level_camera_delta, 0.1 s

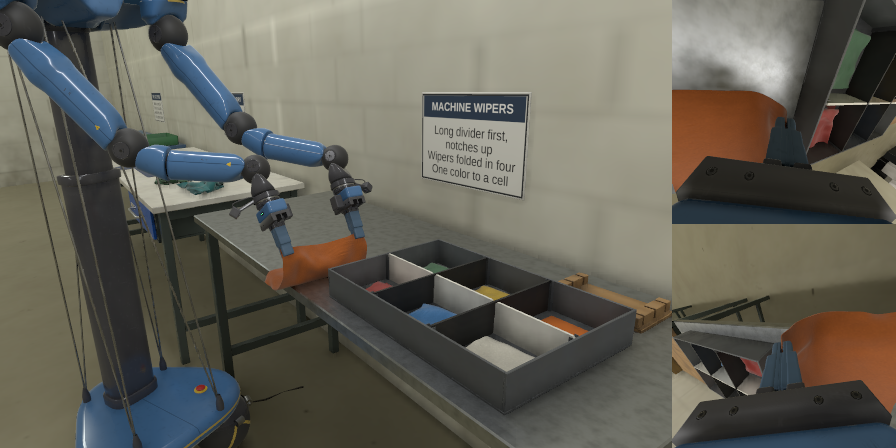R -141 406 1137, 33 86 -39, -46 51 73, 2. L 41 408 1253, 24 86 -44, 47 -50 -73, 2. Base. Camera 512, -1 29 96, 100 5 0

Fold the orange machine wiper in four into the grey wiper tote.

R493492511502501502498 L494491512502500502498 B500500500
